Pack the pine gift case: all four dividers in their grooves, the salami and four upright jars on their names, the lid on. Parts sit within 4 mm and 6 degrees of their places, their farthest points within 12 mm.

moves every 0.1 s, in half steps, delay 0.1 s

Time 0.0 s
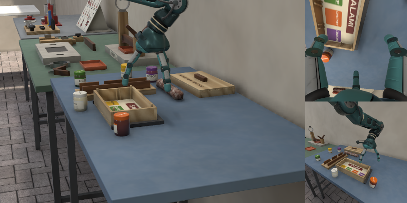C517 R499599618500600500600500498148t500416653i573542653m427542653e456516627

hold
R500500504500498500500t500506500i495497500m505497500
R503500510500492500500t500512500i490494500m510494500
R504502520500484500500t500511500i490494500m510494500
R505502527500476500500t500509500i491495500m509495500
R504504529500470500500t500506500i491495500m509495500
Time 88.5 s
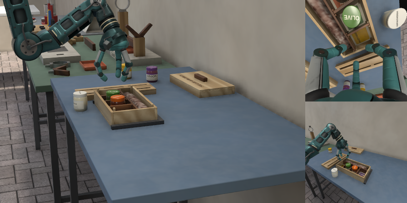C517 R467605665500600500422500563056t500464652i531518652m469518652e397576653

R506500601500488500500
R506500601502490499500
R506500601503490501500
R507500603501490502500
R507500603500490500500
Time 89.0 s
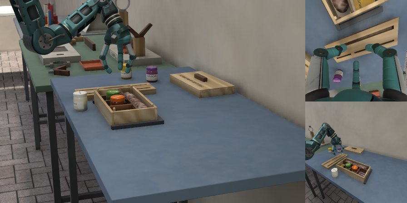C517 R468604694500600500416500554056t500464652i531518652m469518652e406573663

R506500601502490499500
R506500601503490501500
R504498602503488501500
R506498601502488499500
R507500603502490499500
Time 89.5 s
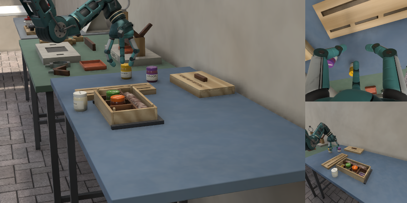C517 R469604722500600500411500545056t500464652i531518652m469518652e413567679

R506502601500490500500
R505504599500490500500
R506506592503492501500
R504508572503494501500
R502510551
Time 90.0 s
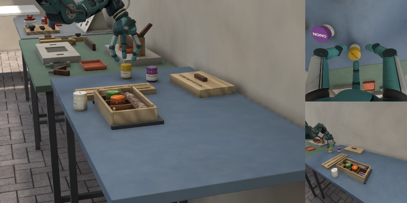C517 R470606749499600500407499537056t500464652i531518652m469518652e419554698

R501508527
R501506511
R501504502
hold
hold
R500512500
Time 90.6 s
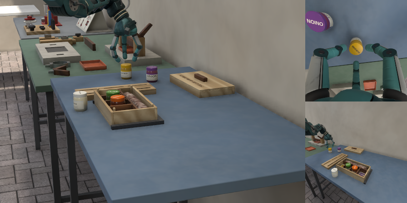C517 R471607754499600500407499537056t500464652i531518652m469518652e421548704

R500522500
R501530502
R501532502
R500524500
R500512500
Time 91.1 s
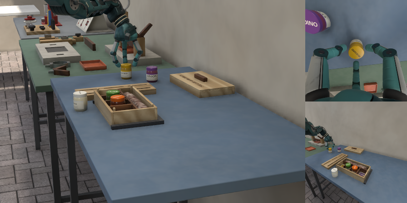C517 R471613754499600500407499537056t500464652i531518652m469518652e421547705

hold
hold
Rt500503500i498499500m502499500
Rt500505500i496498500m504497500
hold
Rt500505500i496498500m504498500
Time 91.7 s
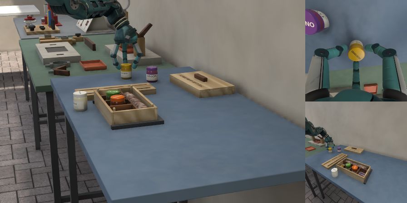C517 R471615755499600500407499537052t500467652i530517652m470517652e421546705

Rt500505500i496498500m504498500
Rt500505500i496498500m504498500
Rt500499500i496498500m504498500
Rt500501500i499499500m501499500
Rt500506498i493496497m507496497
R502502499t500512496i487493495m513493495
R502500499t500515494i483490492m517490492
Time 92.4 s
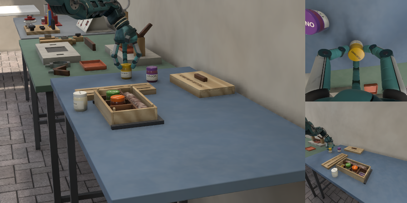C517 R471615755499600500407499537040t500472652i525514652m476514652e421546705

R500488500
R499474498t500513495m516491493
R500450487500502500500i485491493
R498434470500506500500
R493434445500508500500
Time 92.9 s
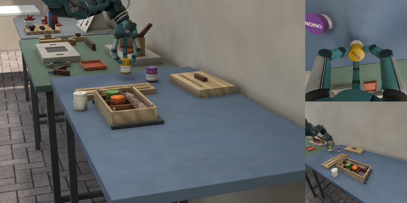C517 R471607753500600500407499538038t500473652i524514652m476514652e420548703

R491446419500510500500
R490464404500512500500
R490480399498512501500
R489490397498510501500
R489496397498510501500
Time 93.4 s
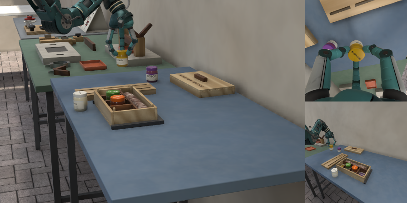C517 R468597729500600501412499547038t500473652i524514652m476514652e416561689

R489500397498512501500
R490500399500512500500
R489500397500512500500
R491500396498512501500
R489500397498512501500
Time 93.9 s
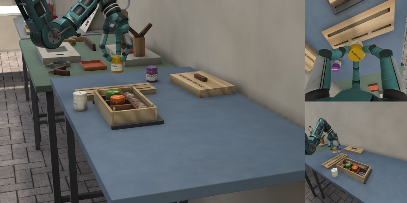C517 R466596700500600501417499557038t500473652i524514652m476514652e410570671

R489500397497510499500
R489500397497510499500
R490502399498512501500
R489504402498512501500
R490508408500510500500
